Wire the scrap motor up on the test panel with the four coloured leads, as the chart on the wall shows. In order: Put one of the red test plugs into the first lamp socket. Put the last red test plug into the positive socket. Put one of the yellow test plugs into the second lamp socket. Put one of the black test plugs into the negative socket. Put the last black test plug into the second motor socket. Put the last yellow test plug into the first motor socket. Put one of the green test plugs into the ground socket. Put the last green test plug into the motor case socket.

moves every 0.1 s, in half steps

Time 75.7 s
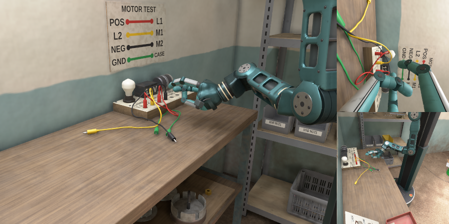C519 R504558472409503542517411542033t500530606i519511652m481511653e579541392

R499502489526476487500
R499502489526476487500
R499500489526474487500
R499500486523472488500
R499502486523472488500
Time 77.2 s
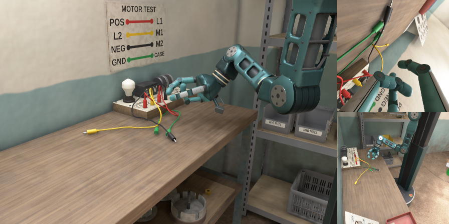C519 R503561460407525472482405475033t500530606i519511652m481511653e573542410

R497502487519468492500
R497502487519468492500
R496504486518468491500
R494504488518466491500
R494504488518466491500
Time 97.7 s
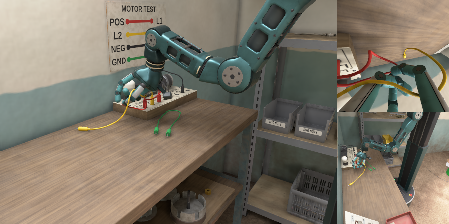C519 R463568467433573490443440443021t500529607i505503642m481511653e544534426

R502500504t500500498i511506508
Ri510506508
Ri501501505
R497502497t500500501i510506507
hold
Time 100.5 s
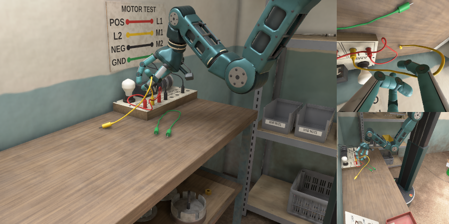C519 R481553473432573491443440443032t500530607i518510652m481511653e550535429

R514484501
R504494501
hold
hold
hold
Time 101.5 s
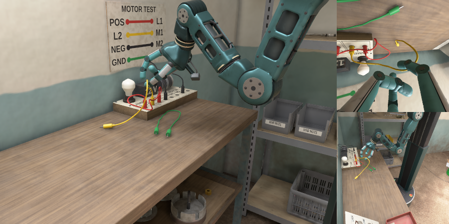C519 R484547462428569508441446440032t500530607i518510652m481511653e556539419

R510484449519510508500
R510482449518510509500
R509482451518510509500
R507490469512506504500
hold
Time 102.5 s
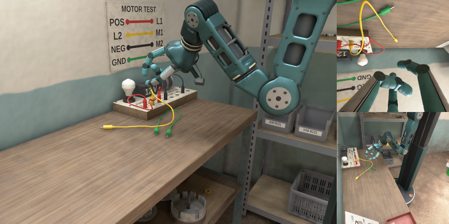C519 R486543452426563522440451437032t500530607i518510652m481511653e564542409

R483504496497500500500
R461510497492500501500
R438522504483498499500
R424534508471498497500
R426540512467502496500
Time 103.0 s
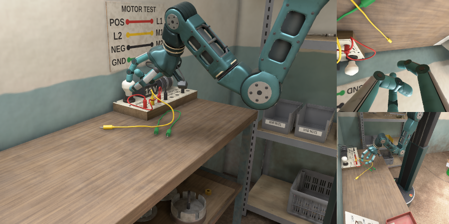C519 R472549452426566512439442445032t500530607i518510652m481511653e555540413

R436542515465504495500
R446544516467506494500
R456544516468508492500
R461546513469508488500
R464550512470510486500
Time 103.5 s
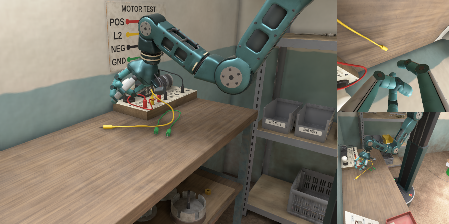C519 R459562456432573495431435468032t500530607i518510652m481511653e541533423

R468560510472510487500
R474566510475510490500
R484562507482508493500
R492548504491506495500
R500528500497502497500
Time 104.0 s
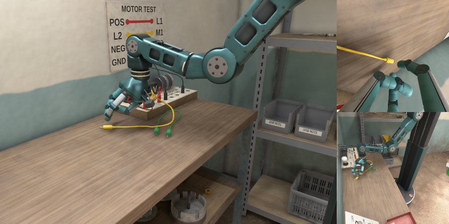C519 R454577457437577487425436485032t500530607i518510652m481511653e534528429

hold
hold
hold
R499514502
R499526502
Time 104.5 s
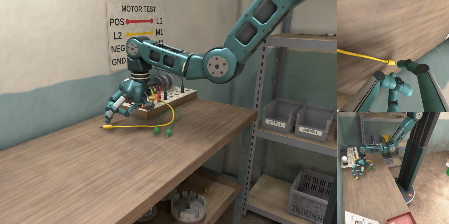C519 R454578457437577487425436484032t500530607i518510652m481511653e534528429

R499530502
R500526500
R500520500
R500514500
R500506500
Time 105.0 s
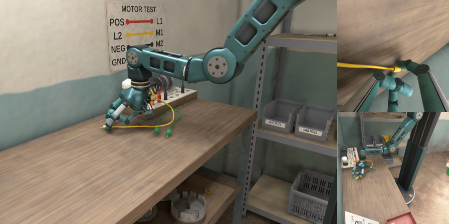C519 R454585458437577487425436484032t500530607i518510652m481511653e534528429

hold
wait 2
Ri491495500m509495500
Ri481489489m519489489
Ri481489489m519489489
Ri481489488m519489488
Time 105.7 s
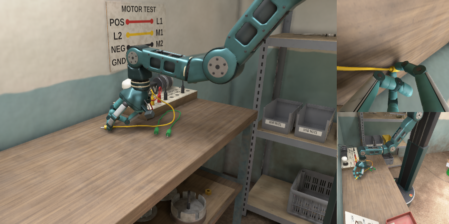C519 R454584457437577487425436484022t500530607i512507650m488507650e534528429

Ri482489487m518489487
hold
hold
Rt500500499
hold
hold
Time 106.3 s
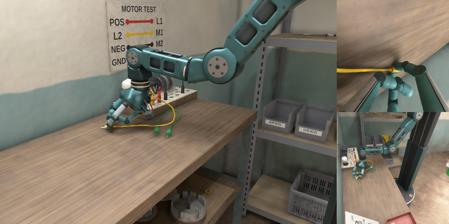C519 R454584457437577487425436484021t500530606i511506650m488507650e534528429

hold
R505486497
R516468493500500503500
R532444492501500506500
R551428495501500508500
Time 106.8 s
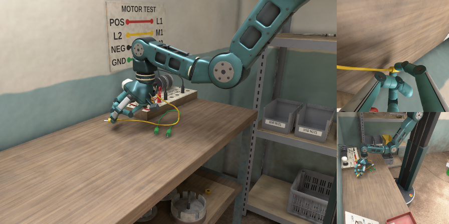C519 R459576456435575488427434484021t500530606i511506650m488507650e538531427

R565426506503502515500
R575434515506504521500
R584444527508506525500
R586452537510508523500
R578462537518502512500
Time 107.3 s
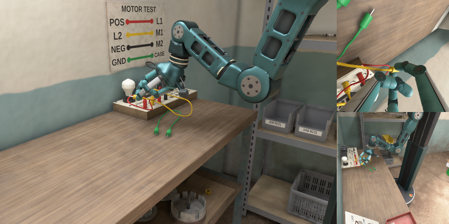C519 R480560463422563497439423482021t500530606i511506650m488507650e556538422

R563472533528496500500
R549482529533490491500
R537488525533490488500
R528492520536490491500
R525494517538488495500
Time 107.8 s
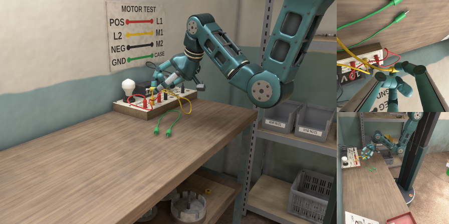C519 R491556470426567510437437454021t500530606i511506650m488507650e562540418

R524494515537488496500
R523494513537490496500
R520494514536490493500
R519496515538490492500
R519498515536490491500
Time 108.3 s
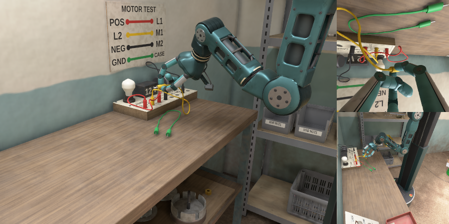C519 R497554474428565525440460430021t500530606i511506650m488507650e569542410

R520498514536490491500
R520496514536490488500
R519496515536490488500
R517496517536490488500
R519498515535490485500
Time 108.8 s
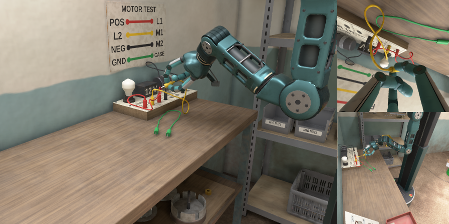C519 R502553479433563539445493417021t500530606i511506650m488507650e577542403

R519498515534490484500
R519498515534490484500
R517498517534490484500
R517498517534490484500
R517500517532490482500
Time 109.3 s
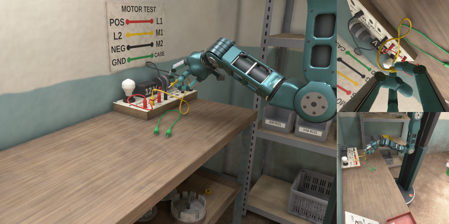C519 R507553484438559552455527415021t500530606i511506650m488507650e583542398

R517500517532490482500
R518498519532490480500
R518500519532490480500
R518500519532490480500
R518500519530488478500
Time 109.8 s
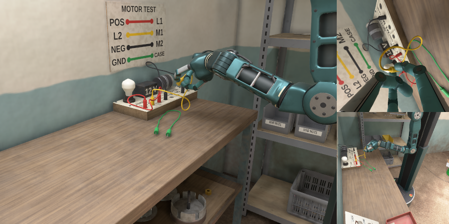C519 R512552489443554562471558424021t500530606i511506650m488507650e586541394

R516500521529488477500
R518500522529488477500
R517500524527488476500
R517500527525486476500
R516500528525484476500
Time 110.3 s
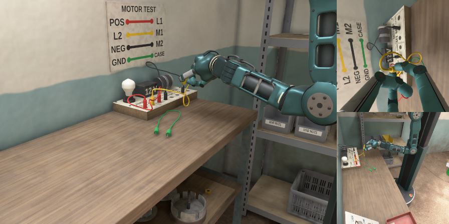C519 R516553495446550568493577437021t500530606i511506650m488507650e585541392

R516498528524484473500
R516500531520484472500
R515500535517482473500
R511502540511478470500
R506506546504476470500
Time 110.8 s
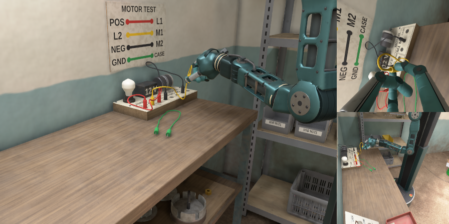C519 R520553504448552568523585453021t500530606i511506650m488507650e579542395

R500508557497476472500
R491510565490478477500
R479510558491484485500
R470508543495492493500
R478504521
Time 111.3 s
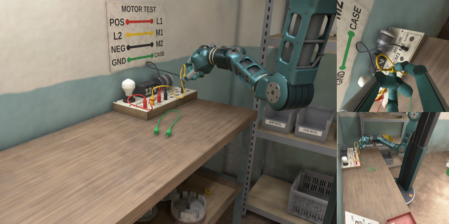C519 R515556519447564556545577455021t500530606i511506650m488507650e572542414

R491500505
hold
hold
hold
R484486507
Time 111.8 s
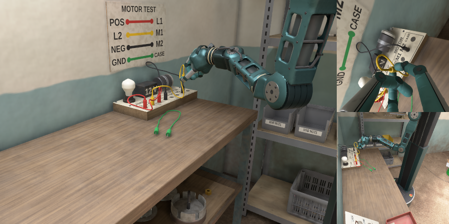C519 R515556519447564556545577455021t500530606i511506650m488507650e572542416

R463470514498500499500
R444454521
R433446525
R427442526
R427442526
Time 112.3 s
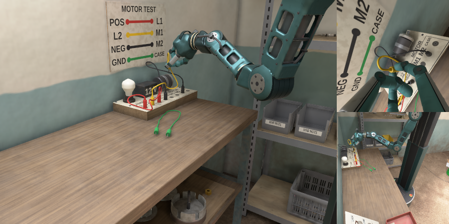C519 R499543525448565556546576454021t500530606i511506650m488507650e565539426

R429440527
R429440527
R428442529
R432446530
R455464523
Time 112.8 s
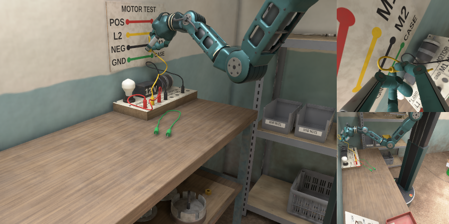C519 R480528533448565556546576454021t500530606i511506650m488507650e552531441

R480484512
R496498505
R506506502
R531528500
R555552496
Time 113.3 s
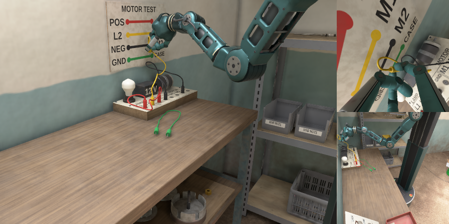C519 R483531534448565556546576454021t500530606i511506650m488507650e552530442

R569564491
R571566488
R570568487
R567568485
R564570485
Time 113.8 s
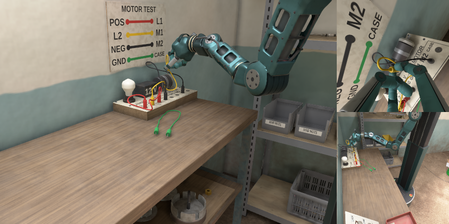C519 R501549530448564556545576454021t500530606i511506650m488507650e564537431

R558570485
R543562486
R527548486
R513528490
hold
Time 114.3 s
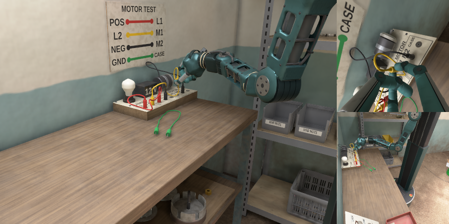C519 R510561527447564556545577454021t500530606i511506650m488507650e569540424

hold
hold
R502516501
R500530500
R500532500
R499524502
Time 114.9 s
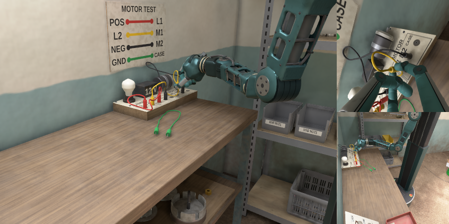C519 R510566527448564556546576454021t500530606i511506650m488507650e569540424

R499520502
R500518500
R501512498
hold
R500504500498502499500
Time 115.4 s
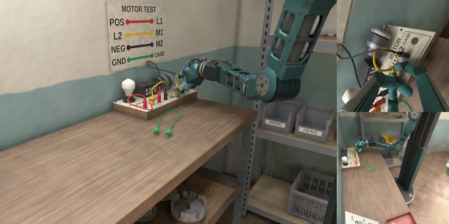C519 R510569527447564556545577455021t500530606i511506650m488507650e569540425

hold
hold
hold
R500494500
R500486500
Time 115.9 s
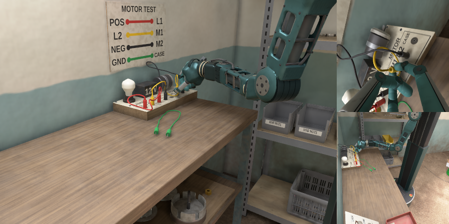C519 R510569527448565556545576454021t500530606i511506650m488507650e569540424

R502486501
R506496499
R518500497
R529500496
R541500494
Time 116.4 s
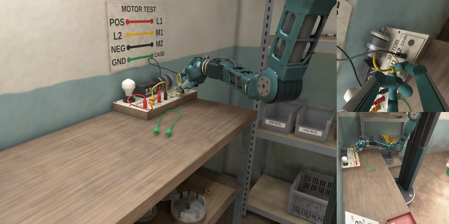C519 R513568527448565556545576454021t500530606i511506650m488507650e570540423

R549500493
R552500493
R545500495
hold
R497500500
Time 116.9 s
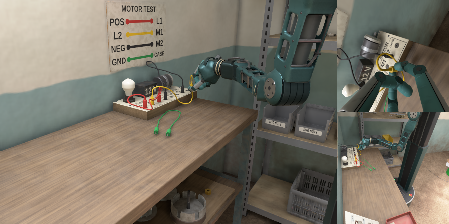C519 R524568525448565556545576454021t500530606i511506650m488507650e573541420

R471500504
R451498507
R447498506
R451500504
R462500505
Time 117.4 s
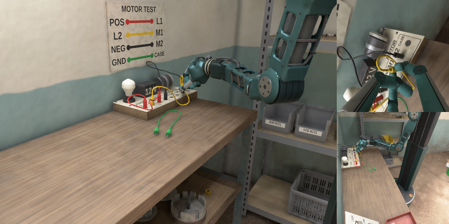C519 R513568527448565556546576454021t500530606i511506650m488507650e570540423

R472500503
R486500501
R496502502
R500508500
R500514500
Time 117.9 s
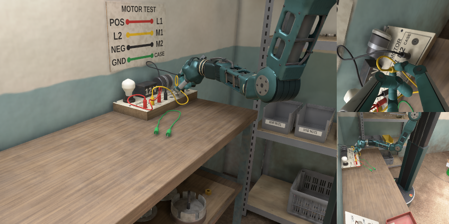C519 R510568527448565556545576454021t500530606i511506650m488507650e569540424

R500512500
hold
hold
hold
R500494500
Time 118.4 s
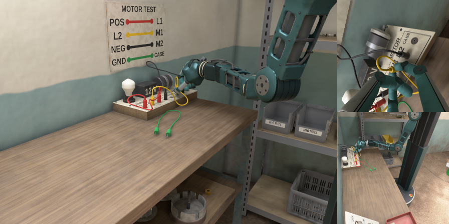C519 R510570527448565556545576454021t500530606i511506650m488507650e568540425

R504486501
R520484504
R539490506
R552492506
R558492508
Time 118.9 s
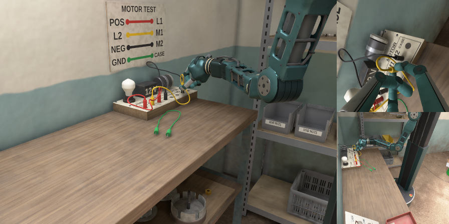C519 R517567528448565556545576454021t500530606i511506650m488507650e570540424

R559490507
R559488507
R559486504
R556484501
R538482500
